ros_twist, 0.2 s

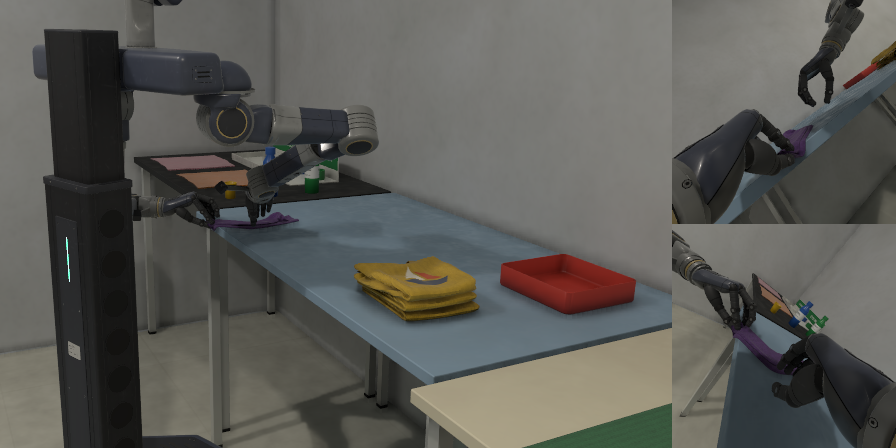R 419 52 48, 28 32 -91, 61 67 42, 20, tips 15 29 124, 21 64 125, 4 65 125, -13 65 122, -28 67 109. L 411 223 8, 49 -63 -60, -37 48 -80, 10, tips 15 -37 126, 22 -51 126, 4 -72 126, -13 -50 122, -28 -49 110. Base. Camera -1016 -1417 564, 75 61 -25, 64 -77 2

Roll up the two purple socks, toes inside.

right_twist: {linear: {x: 0.000, y: 0.000, z: 0.000}, angular: {x: 0.00, y: 0.00, z: 0.00}}
right_gripper: {position: 0.020}
right_thumb: {thumb_x: 0.000, thumb_y: 0.000, thumb_z: 0.000}
right_index: {index_x: 0.000, index_y: 0.000, index_z: 0.000}
right_middle: {middle_x: 0.000, middle_y: 0.000, middle_z: 0.000}
right_ring: {ring_x: 0.000, ring_y: 0.000, ring_z: 0.000}
right_little: {little_x: 0.000, little_y: 0.000, little_z: 0.000}
left_twist: {linear: {x: 0.000, y: 0.000, z: 0.000}, angular: {x: 0.00, y: 0.00, z: 0.00}}
left_gripper: {position: 0.000}
left_thumb: {thumb_x: 0.004, thumb_y: -0.032, thumb_z: -0.013}
left_index: {index_x: -0.002, index_y: 0.013, index_z: -0.004}
left_middle: {middle_x: 0.000, middle_y: 0.019, middle_z: -0.005}
left_ring: {ring_x: 0.001, ring_y: -0.017, ring_z: 0.000}
left_little: {little_x: 0.000, little_y: -0.027, little_z: 0.000}
cmd_vel: {linear: {x: 0.000, y: 0.000}, angular: {z: 0.00}}
